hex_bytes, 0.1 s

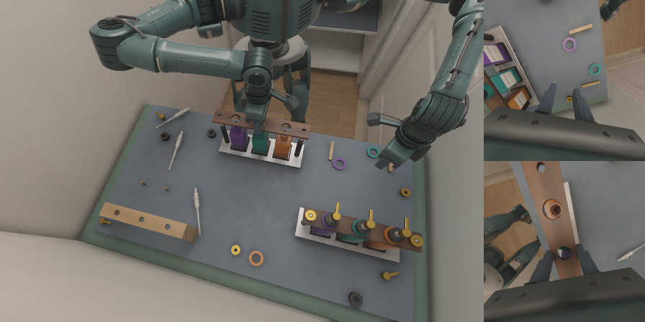R -1 589 375, 1 100 0, -26 0 -97, 45. L 321 603 251, 0 100 0, 70 0 72, 32. Base. Camera 783, -8 91 40, 100 9 0

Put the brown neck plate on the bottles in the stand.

8027FB810800800800A9B800800800800800800B58800800800
